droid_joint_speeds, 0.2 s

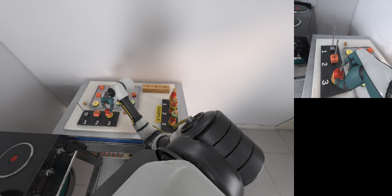R joints 16 1 108 28 -89 3, 496 -134 125, -9 38 -92, 97 23 0, 27, tips 15 17 124, 15 74 126, 7 44 67, -10 41 60, -22 40 55. Torso joints 451. Base. Head -43 50. Camera 48 -55 689, 47 -43 -77, -68 -73 0

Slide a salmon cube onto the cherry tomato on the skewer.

[-0.04, 0.23, 0.03, -0.10, 0.22, 0.45, 0.58, 0.000, -0.003, 0.000, 0.000, 0.015, 0.000, -0.003, -0.002, 0.020, 0.000, -0.005, 0.004, 0.000, -0.006, 0.011, 0.000, 0.000, 0.000, 0.00, 0.00, 0.00]
